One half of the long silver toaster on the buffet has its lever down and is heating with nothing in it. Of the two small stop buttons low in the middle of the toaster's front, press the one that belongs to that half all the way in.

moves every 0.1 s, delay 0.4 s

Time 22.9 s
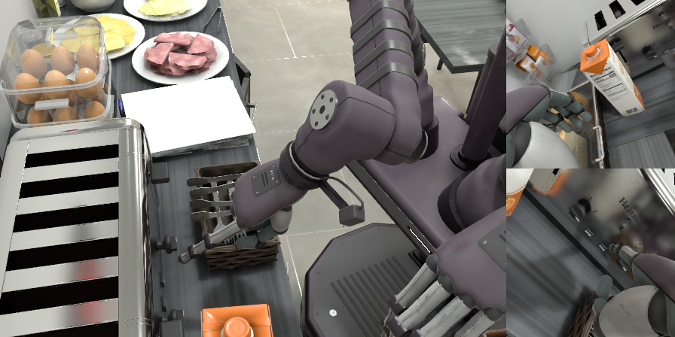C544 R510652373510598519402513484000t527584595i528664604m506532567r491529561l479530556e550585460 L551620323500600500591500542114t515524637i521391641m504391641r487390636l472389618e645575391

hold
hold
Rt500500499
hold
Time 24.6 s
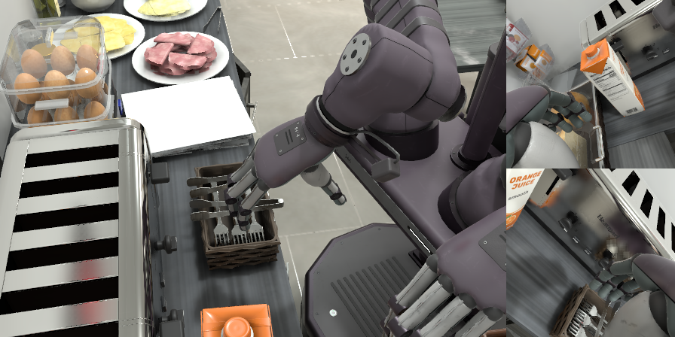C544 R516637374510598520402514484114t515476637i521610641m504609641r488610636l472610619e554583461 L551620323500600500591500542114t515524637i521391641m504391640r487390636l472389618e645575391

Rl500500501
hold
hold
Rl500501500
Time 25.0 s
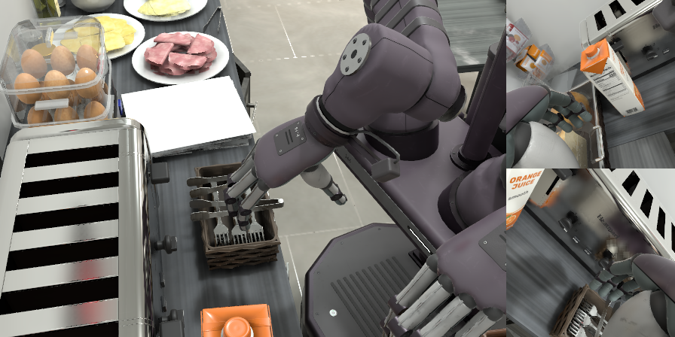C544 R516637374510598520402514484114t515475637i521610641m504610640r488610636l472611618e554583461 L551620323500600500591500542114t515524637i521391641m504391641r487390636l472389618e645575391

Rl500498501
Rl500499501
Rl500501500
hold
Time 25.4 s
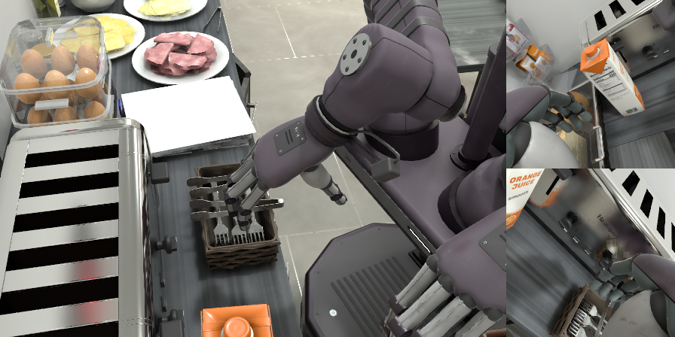C544 R516637374510598520402514484114t515475637i521610641m504610640r488610636l472611618e554583461 L551620323500600500591500542114t515524637i521391641m504391641r487390636l472389618e645575391

hold
hold
hold
hold
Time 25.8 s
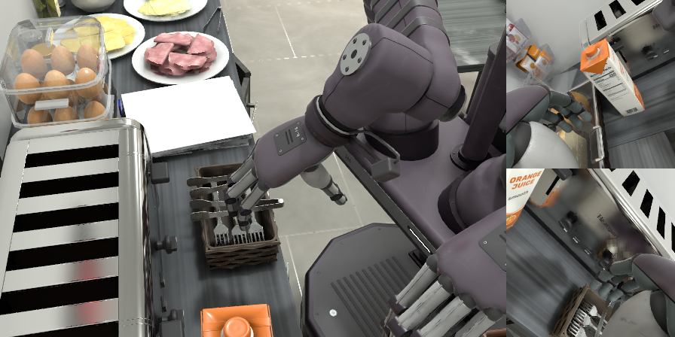C544 R516637374510598520402514484114t515475637i521610641m504610640r488610636l472610618e554583461 L551620323500600500591500542114t515524637i521391641m504391640r487390636l472389618e645575391

hold
hold
hold
hold
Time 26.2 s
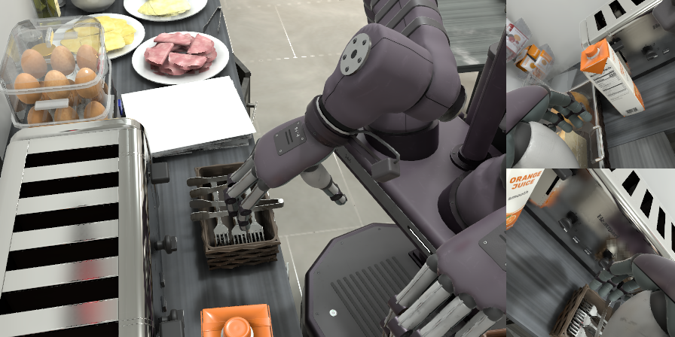C544 R516637374510598520402514484114t515475637i521610641m504610640r488610636l472609619e554583461 L551620323500600500591500542114t515524637i521391641m504391640r487390636l472389618e645575391

done
